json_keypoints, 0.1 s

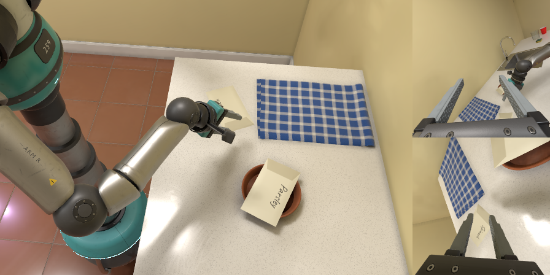R 479 27 85, 48 48 -73, -49 -55 -68, 35. L 343 200 394, 71 -70 -7, -67 -63 -40, 80. Camera 448 -529 829, -4 56 -83, 100 9 1
{"right": {"points": [421.5, -30.7, 172.9, 492.8, 41.9, 103.6, 466.1, 11.6, 66.2]}, "left": {"points": [257.8, 284.4, 402.5, 309.5, 168.5, 374.4, 376.1, 231.7, 413.9]}}

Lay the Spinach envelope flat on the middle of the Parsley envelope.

{"right": {"points": [432.5, 24.6, 175.6, 496.0, 93.5, 95.6, 467.2, 59.8, 62.8]}, "left": {"points": [257.9, 284.4, 402.4, 309.4, 168.4, 374.3, 376.1, 231.6, 413.8]}}
